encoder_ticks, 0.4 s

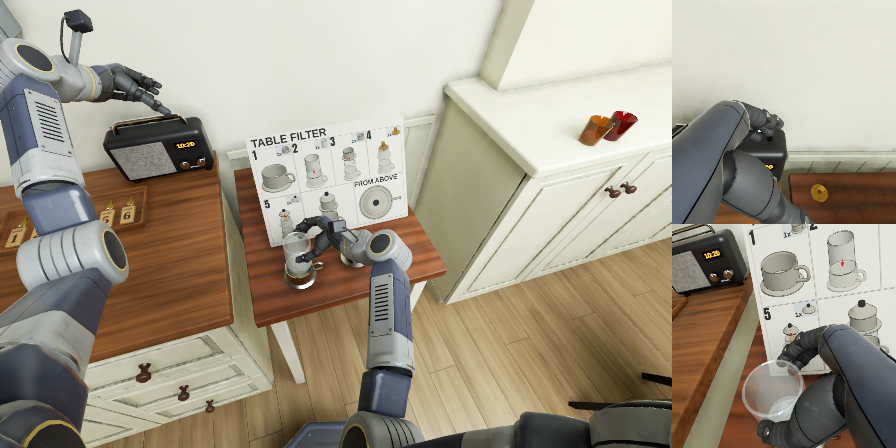R joints -68 32 76 82 24 -61 -8, 519 81 135, -6 77 -63, 100 8 0, 56, tips 15 11 124, 24 83 125, 6 82 125, -10 42 56, -22 42 51. L joints 28 71 -2 42 36 -69 19, 744 379 373, 34 -60 -72, -87 -49 0, 96, tips 15 12 123, 21 -106 124, 4 -106 125, -13 -107 122, -28 -104 102. Torso joints 714. Base. Camera 110 2 728, 62 -1 -78, -1 -100 0
1272,2410,2914,2980,2326,1349,1963,56,15,11,124,24,83,125,6,82,125,-10,42,56,-22,42,51,2362,2857,2023,2528,2457,1261,2264,96,15,12,123,21,-106,124,4,-106,125,-13,-107,122,-28,-104,102,714,0,0,2048

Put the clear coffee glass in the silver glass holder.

1272,2408,2910,2965,2334,1356,1953,41,17,35,120,23,71,124,6,70,122,-10,42,56,-21,41,52,2362,2857,2023,2529,2457,1260,2265,96,15,12,123,21,-106,124,4,-106,125,-13,-107,122,-28,-104,102,714,0,0,2048
